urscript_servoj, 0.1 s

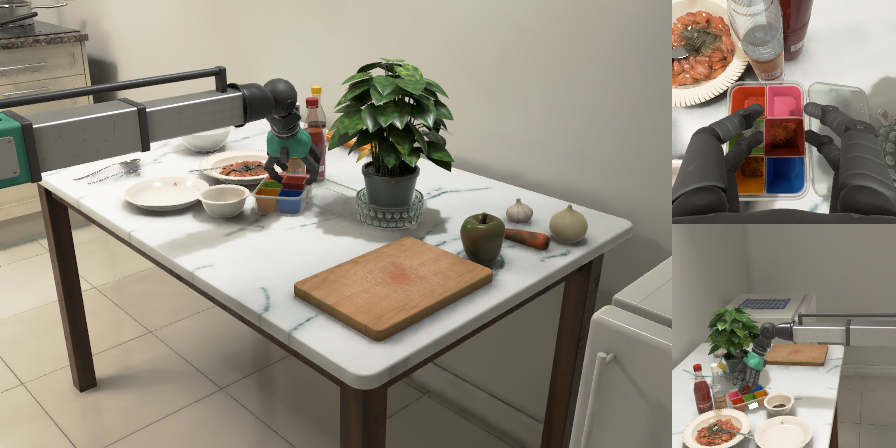R joints -89 166 181 23 -65 46, -18 934 72, -34 44 -83, 79 62 0, 45, tips 18 -30 147, 18 30 147, -18 31 147, -18 -31 147. Torso joints 706. Camera 1136 -6 588, -67 62 -40, 68 74 0
servoj([-1.5513, 0.166, 0.181, 0.3987, -1.1258, 0.7949])
rq_move(165)
set_thumb([0.018, -0.030, 0.147])
set_index([0.018, 0.030, 0.147])
set_middle([-0.018, 0.031, 0.147])
set_ring([-0.018, -0.031, 0.147])
set_torso([0.706])

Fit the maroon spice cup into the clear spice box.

rq_move(153)
set_thumb([0.018, -0.035, 0.147])
set_index([0.018, 0.035, 0.147])
set_middle([-0.018, 0.027, 0.146])
set_ring([-0.018, -0.027, 0.146])
